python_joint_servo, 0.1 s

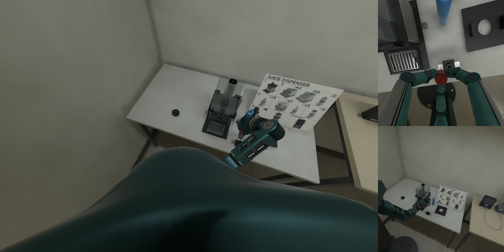R joints 63 22 102 47 -103 110, 359 -355 145, 17 -13 -98, -92 -38 -11, 19, tips 0 -17 151, 15 9 152, -16 9 152. Torso joints 636. Base. Camera 94 -10 792, 47 -7 -88, -15 -99 0
arm.servo_j([1.108, 0.377, 1.788, 0.814, -1.800, 1.927])
arm.gripper.move(0.019)
arm.move_thumb(0.000, -0.017, 0.151)
arm.move_index(0.015, 0.009, 0.152)
arm.move_middle(-0.016, 0.009, 0.152)
torso.move(0.636)
base.move(0.000, 0.000, 0.000)

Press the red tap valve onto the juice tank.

arm.servo_j([1.024, 0.442, 1.891, 0.845, -1.891, 2.080])
arm.gripper.move(0.018)
arm.move_thumb(0.000, 0.010, 0.134)
arm.move_index(-0.017, -0.010, 0.126)
arm.move_middle(0.019, -0.012, 0.123)
